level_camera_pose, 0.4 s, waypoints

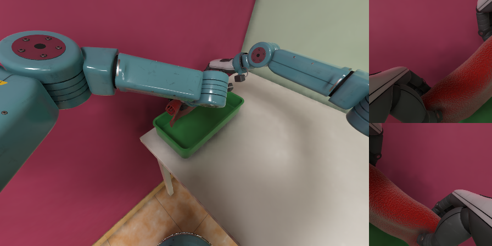R 104 359 508, -23 97 12, -67 -25 70, 20, tips 16 29 125, 21 64 126, 4 64 125. L -20 359 389, -10 97 24, 67 25 -71, 19, tips 14 -31 124, 21 -64 125, 4 -65 125. Base. Head 0 50. Camera 1292, 0 77 64, 100 0 0
R526590377477597512433475570020t500500500i500500500m500500500 L495590347490597524567525429019t500500500i500500500m500500500 B500500500 E500500

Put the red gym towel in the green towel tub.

R525601378469593520436464568016t499503499i500498499m500499499 L494601348482593532564536432003t502496499i500503499m500502499
